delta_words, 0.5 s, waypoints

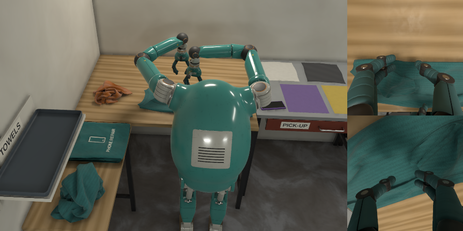R 124 1170 1706, 0 100 -1, -89 1 45, 40, tips 0 -29 146, 12 28 147, -12 28 147. L 54 1174 1890, -1 100 0, 99 1 -14, 40, tips 0 29 145, 12 -28 146, -12 -28 146. Base. Camera 2074, 0 63 78, 100 0 0

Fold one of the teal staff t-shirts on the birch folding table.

R left 95 down 13 away 2 ccw 17 open 1t500500500i500500500m500500500 L right 24 down 2 away 29 cw 4 open 1t500500500i500500500m500500500 B500500500
